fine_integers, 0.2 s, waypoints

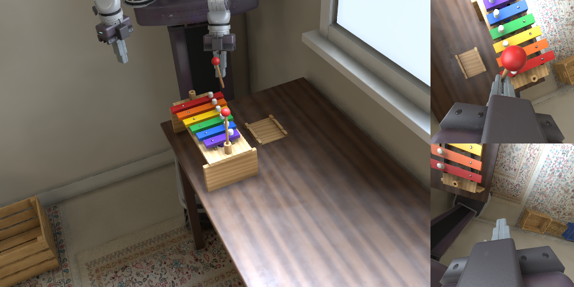R 347 -257 1054, 1 0 -100, 68 -73 0, 0. L 330 36 939, 36 -10 -93, -30 -95 -1, 7. Base. Camera 1608 -56 1743, -76 3 -65, 12 99 -10
34742,-25679,105416,29221,11514,144,0,32952,3643,93885,30011,-4668,5779,659,0,0,0

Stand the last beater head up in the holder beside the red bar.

34740,-25683,105399,29222,11516,142,1,32675,2057,94564,28874,-6698,6765,0,4,-5,0
